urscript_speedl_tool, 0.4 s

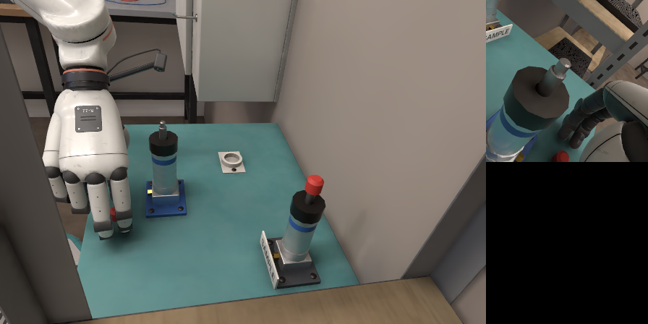R -165 429 402, 0 100 0, 27 0 -96, 52, tips 21 30 176, 33 103 178, 9 103 178, -14 57 94, -30 56 85. Camera 450, 7 61 79, 99 -11 0

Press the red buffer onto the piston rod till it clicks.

speedl(in_tool([0.000, 0.000, 0.000, 0.00, 0.00, 0.00]), a=5)
rq_move(179)
set_thumb([0.000, 0.012, 0.000])
set_index([0.000, -0.012, 0.000])
set_middle([0.000, -0.018, 0.000])
set_ring([0.000, 0.000, 0.000])
set_little([0.000, 0.000, 0.000])
